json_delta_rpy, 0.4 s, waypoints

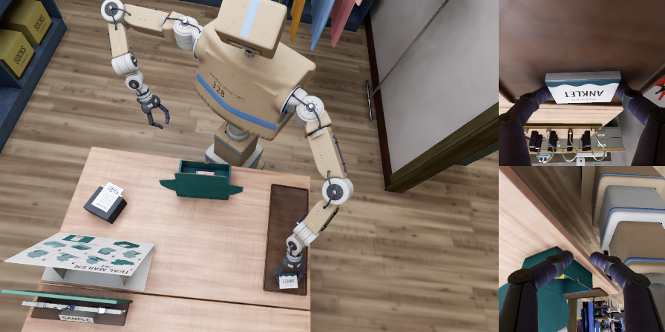R 242 -267 140, 0 50 -87, -100 0 0, 19, tips 0 -18 146, 0 17 147. L 443 600 22, 42 33 -85, -62 78 0, 76, tips 0 48 146, 0 -44 146. Base. Camera 698 374 1303, -41 -15 -90, -58 81 13

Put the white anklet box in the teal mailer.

{"right": {"position": {"x": -0.1, "y": 0.1, "z": 0.0}, "thumb": {"thumb_x": 0.0, "thumb_y": 0.4, "thumb_z": -0.8}, "index": {"index_x": 0.0, "index_y": 0.3, "index_z": 0.1}}, "left": {"position": {"x": 0.7, "y": -0.4, "z": 14.3}, "grip": 0.46, "thumb": {"thumb_x": 0.0, "thumb_y": -13.2, "thumb_z": -0.9}, "index": {"index_x": 0.0, "index_y": 17.2, "index_z": -1.8}}, "base": {"forward": 0.0, "left": 0.1, "turn_left": 0.0}}
